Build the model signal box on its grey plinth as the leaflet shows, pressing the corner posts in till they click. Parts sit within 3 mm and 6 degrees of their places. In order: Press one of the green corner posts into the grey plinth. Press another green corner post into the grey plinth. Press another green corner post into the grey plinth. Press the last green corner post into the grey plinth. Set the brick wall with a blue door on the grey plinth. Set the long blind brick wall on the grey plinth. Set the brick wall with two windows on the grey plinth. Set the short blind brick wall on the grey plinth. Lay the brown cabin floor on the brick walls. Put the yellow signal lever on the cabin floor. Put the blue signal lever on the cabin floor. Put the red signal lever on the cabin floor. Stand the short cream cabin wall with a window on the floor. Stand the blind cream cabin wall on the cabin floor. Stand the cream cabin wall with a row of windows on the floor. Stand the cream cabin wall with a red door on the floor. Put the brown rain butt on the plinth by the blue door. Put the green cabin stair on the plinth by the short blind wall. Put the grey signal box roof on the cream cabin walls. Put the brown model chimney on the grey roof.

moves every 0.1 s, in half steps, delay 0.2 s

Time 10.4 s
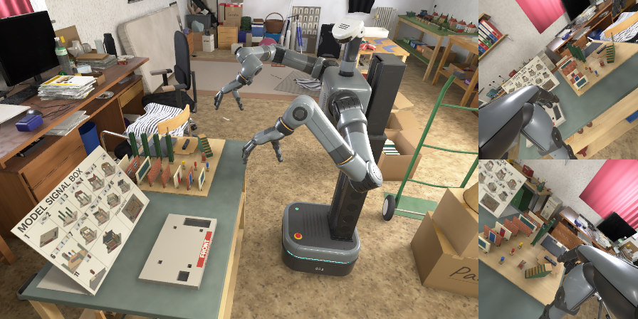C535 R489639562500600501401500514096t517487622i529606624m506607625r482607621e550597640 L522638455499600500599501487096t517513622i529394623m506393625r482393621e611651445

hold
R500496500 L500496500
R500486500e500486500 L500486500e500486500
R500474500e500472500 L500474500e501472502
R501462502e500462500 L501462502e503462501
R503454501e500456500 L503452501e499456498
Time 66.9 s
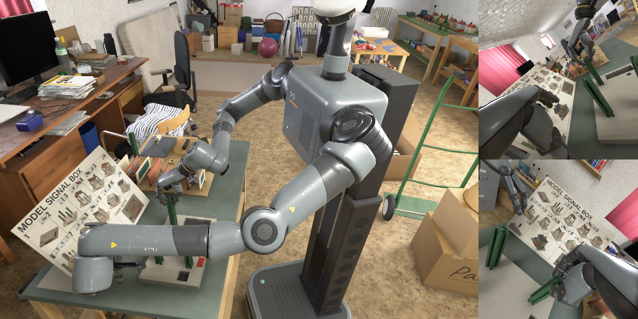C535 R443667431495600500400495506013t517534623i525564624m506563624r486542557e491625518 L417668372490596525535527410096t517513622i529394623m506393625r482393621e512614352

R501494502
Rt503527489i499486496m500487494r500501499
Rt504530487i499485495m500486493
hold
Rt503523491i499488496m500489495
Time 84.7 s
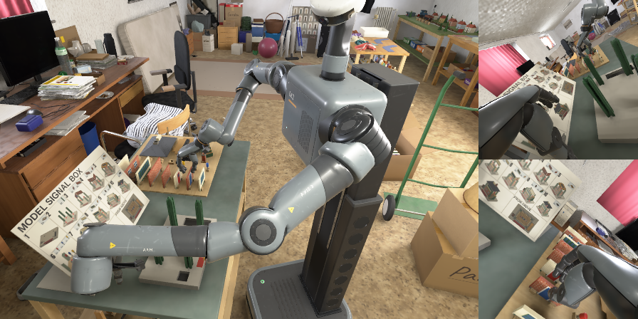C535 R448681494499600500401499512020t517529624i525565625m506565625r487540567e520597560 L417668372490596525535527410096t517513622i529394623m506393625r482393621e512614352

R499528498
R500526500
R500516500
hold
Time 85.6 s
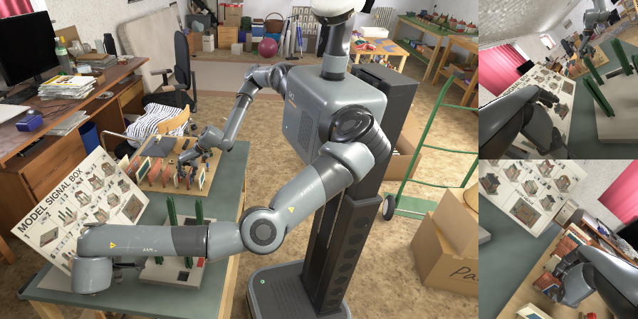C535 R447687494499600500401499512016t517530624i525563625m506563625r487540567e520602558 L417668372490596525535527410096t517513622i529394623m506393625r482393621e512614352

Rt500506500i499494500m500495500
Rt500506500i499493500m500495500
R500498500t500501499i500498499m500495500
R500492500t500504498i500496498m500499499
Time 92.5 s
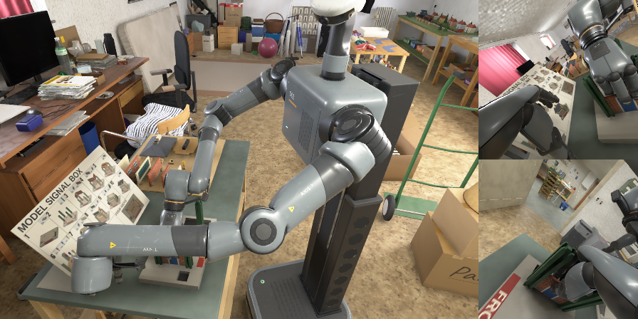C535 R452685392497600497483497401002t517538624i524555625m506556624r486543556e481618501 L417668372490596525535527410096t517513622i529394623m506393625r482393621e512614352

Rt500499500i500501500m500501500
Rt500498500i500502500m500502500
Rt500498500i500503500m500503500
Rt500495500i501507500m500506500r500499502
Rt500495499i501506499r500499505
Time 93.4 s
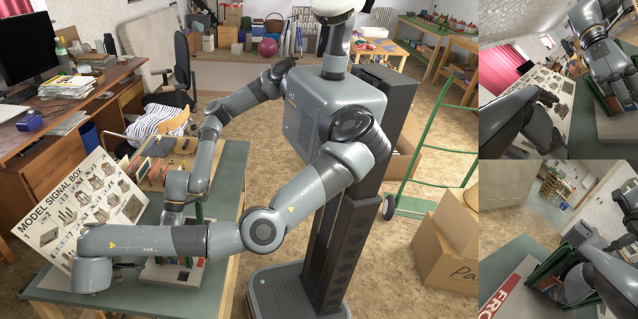C535 R452685392497600498483497402016t517531623i525563625m506562624r487542562e481618501 L417668372490596525535527410096t517513622i529394623m506393625r482393621e512614352

Ri500499500r500499503
hold
hold
R500474500t500498500i500502500m500503500
R500444500i500503500
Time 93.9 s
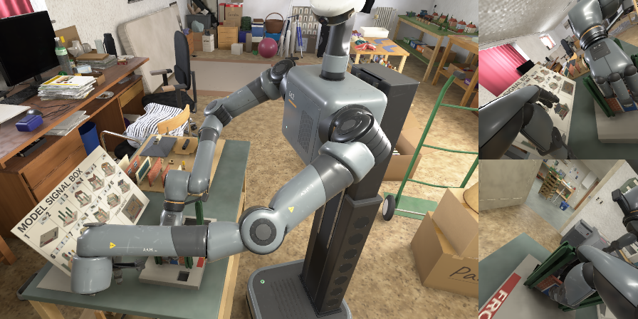C535 R452685392497600498483497402015t517531623i525562625m506562624r487540566e481618501 L417668372490596525535527410096t517513622i529394623m506393625r482393621e512614352

R501416502500502500500
R500402504500504500500e479456518
R491406522502512499500
R483420545501522497500
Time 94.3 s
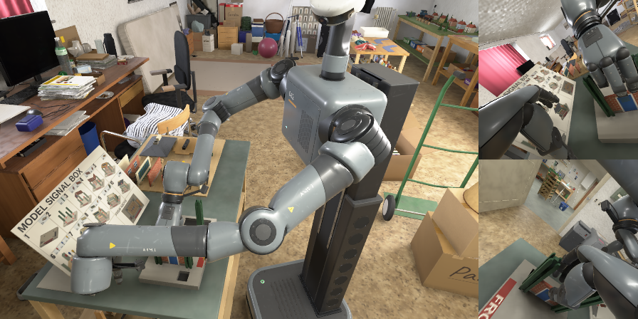C535 R452671392497600497482497402020t517529623i525565625m506565624r487540566e478612504 L417668372490596525535527410096t517513622i529394623m506393625r482393621e512614352

R473442570499528498500
R465464590502532499500
R462482599502534499500
R461496602501534497500
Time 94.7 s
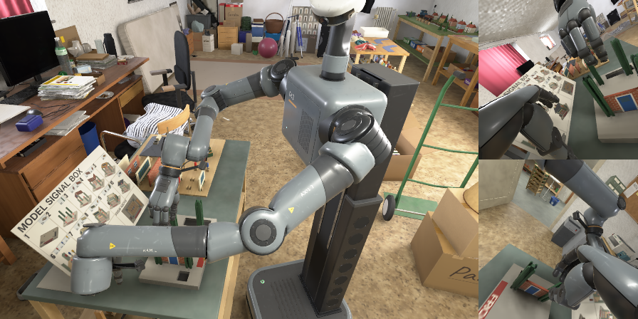C535 R448656404497600498465497406020t517529623i525565625m506565624r487540566e480606517 L417668371490596525535527410096t517513622i529394623m506393625r482393621e512614352

R461506602501536497500
R460510600502536499500e536486561
R461514597502536499500e535486555
R463518595500538500500e535488549
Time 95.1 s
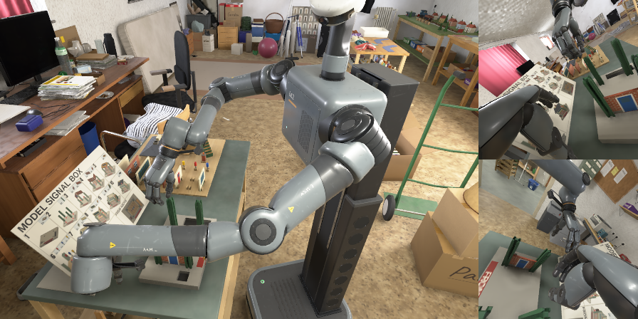C535 R439655426498600499441498419020t517529623i525565625m506565624r487540566e487604533 L417668372490596525535527410096t517513622i529394623m506393625r482393621e512614352

R463520595500538500500e536490544
R463522595502536499500
R465524594502536499500
R465526594500538500500
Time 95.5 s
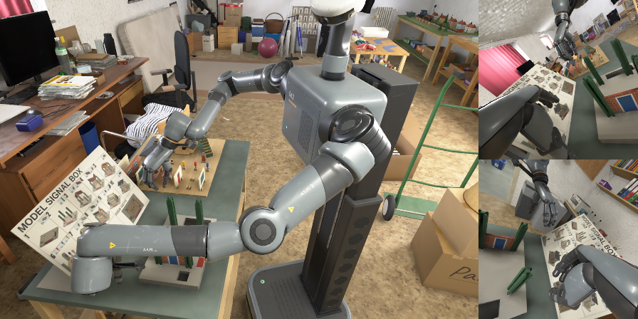C535 R431659448498600500421498439020t517529623i525565625m506565624r487540566e495602543 L417668372490596525535527410096t517513622i529394623m506393625r482393621e512614352

R465526594500538500500
R463528597501538497500
R463532595499536498500
R463532595500536500500
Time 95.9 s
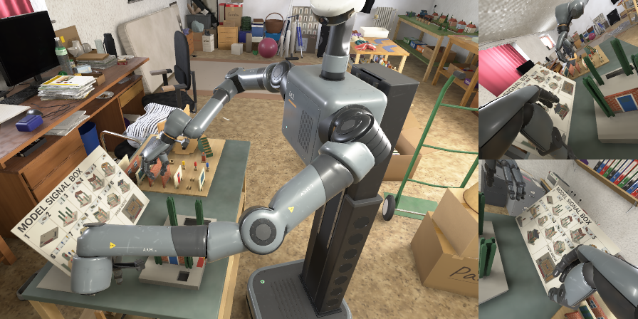C535 R423664468499600500407499464020t517529623i525565625m506565624r487540566e502601548 L417668372490596525535527410096t517513622i529394623m506393625r482393621e512614352

R465534596500536500500e514500510
R465534594500534500500e511500507
R465538594502530499500e507508502
R467538589503528501500e506512500
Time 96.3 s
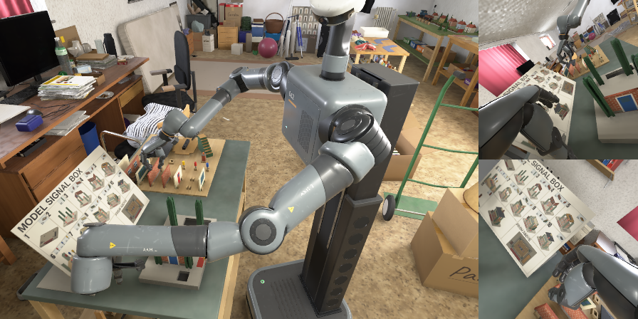C535 R414672490500600500400500491020t517529623i525565625m506565624r487540566e505602551 L417668372490596525535527410096t517513622i529394623m506393625r482393621e512614352

R474534569501522502500
R483526545500516500500
R491514522500508500500
hold
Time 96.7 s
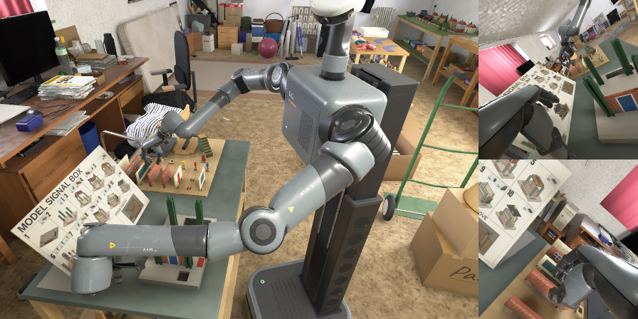C535 R408679507500600500400500510020t517529623i525565625m506565624r487540566e506604550 L417668372490596525535527410096t517513622i529394623m506393625r482393621e512614352

hold
hold
R500514500
R497528499
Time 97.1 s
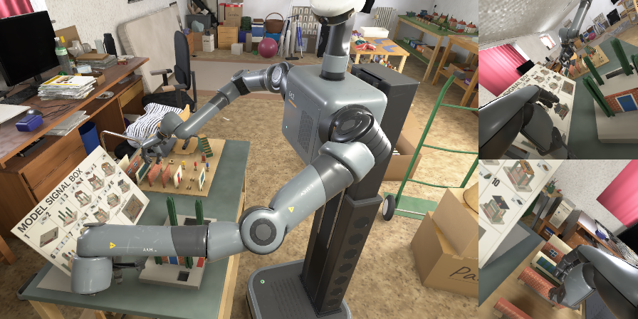C535 R407680509500600500401500512020t517529623i525565625m506565624r487540566e506605550 L417668372490596525535527410096t517513622i529394623m506393625r482393621e512614352

R497532499
R498526501
R500514500
R502504499
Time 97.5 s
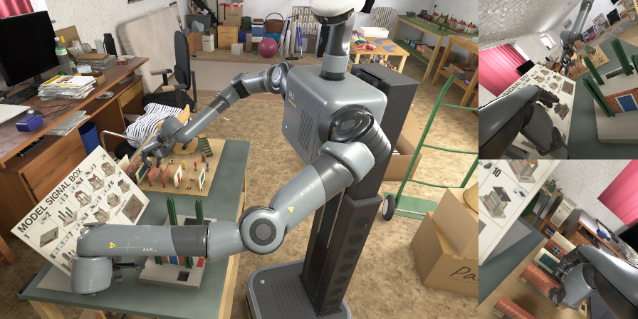C535 R406687509500600500401500512020t517529623i525565625m506565624r487540566e505608548 L417668372490596525535527410096t517513622i529394623m506393625r482393621e512614352

hold
Rt500503500i500498500m500498500
Rt500505500i500495500m500495500
hold
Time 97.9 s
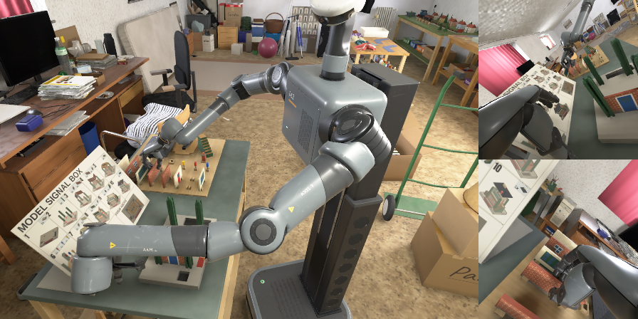C535 R407687509500600500401500512019t517529623i525565625m506565624r487540566e506609548 L417668372490596525535527410096t517513622i529394623m506393625r482393621e512614352

Rt500504500i500495500m500495500
Rt500504500i500495500m500495500
Rt500504500i500495500m500495500
Rt500504500i500495500m500495500
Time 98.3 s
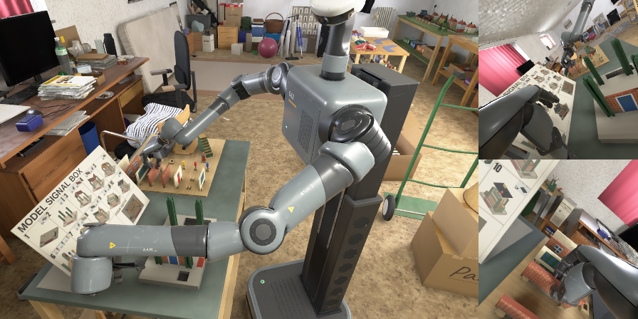C535 R407687509500600500401500512007t517535623i525559625m506558625r487540566e506609548 L417668372490596525535527410096t517513622i529394623m506393625r482393621e512614352

Rt500504500i499495500m500495500
Rt500502499i500499499m500499499
Rt501506497i500498498m500498498r500500498
R500498500t501509497i500498498m500498498r500500497
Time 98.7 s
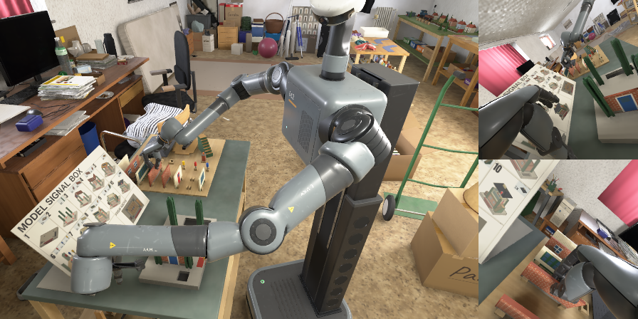C535 R407687509500600500401500512002t517536624i524555625m506555625r487540566e506609548 L417668372490596525535527410096t517513622i529394623m506393625r482393621e512614352

R500490500t501508498i500497499r500500497
R500482500t501507498r500500497
R500480500t501506498i500496499m500496498r500500497
R500482500r500500497
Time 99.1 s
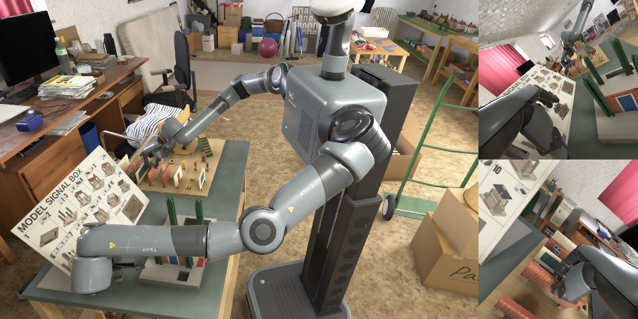C535 R406685509500600500401500512001t517538623i524556624m506556624r487540563e506608548 L417668372490596525535527410096t517513622i529394623m506393625r482393621e512614352

hold
Rm500497499r500500497
hold
hold
